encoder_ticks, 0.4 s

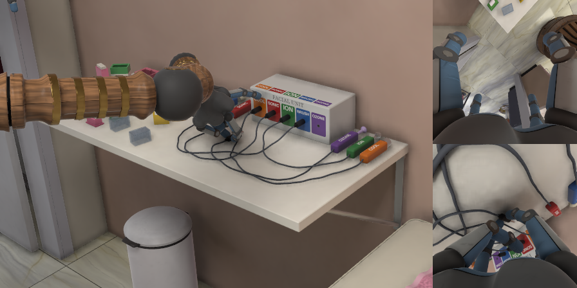R joints 33 82 -102 82 57 -59 65, 908 -162 899, 50 0 -86, 86 -7 50, 85, tips 0 34 122, 15 0 180, 0 139 161, -16 -1 178. L joints 71 107 -82 86 -73 99 -72, 662 543 1244, 0 0 -100, 0 -100 0, 195, tips 0 110 179, 110 0 179, 0 -110 179, -110 0 179. Torso joints 338. Base. Camera -385 -1433 1783, 62 64 -45, 69 -72 -7
2421,2982,884,2977,2693,1374,2787,85,0,34,122,15,0,180,0,139,161,-16,-1,178,2855,3268,1119,3032,1216,3173,1230,195,0,110,179,110,0,179,0,-110,179,-110,0,179,338,0,0,2048

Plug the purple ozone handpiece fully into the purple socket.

2421,2980,884,2975,2693,1375,2786,85,0,34,122,8,-2,179,0,140,160,-14,-2,178,2854,3268,1119,3031,1216,3173,1230,195,0,110,179,110,0,179,0,-110,179,-110,0,179,338,0,0,2048
